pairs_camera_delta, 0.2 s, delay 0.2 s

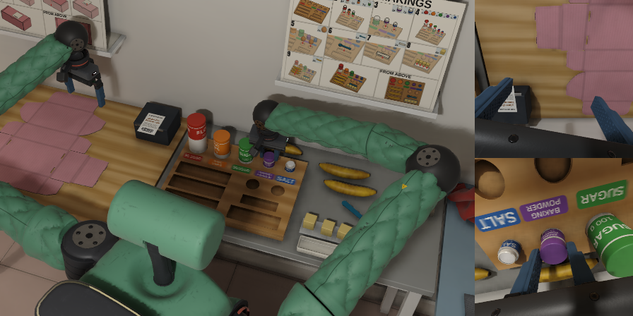R 100 -9 1773, 6 53 84, -95 -23 22, 35. L -452 -187 1700, -1 68 73, -85 -39 35, 110. Camera 1359, 1 -68 -73

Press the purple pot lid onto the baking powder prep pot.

R: position x=+0 y=+3 z=+3 grip=-10 | L: position x=+0 y=+0 z=+0
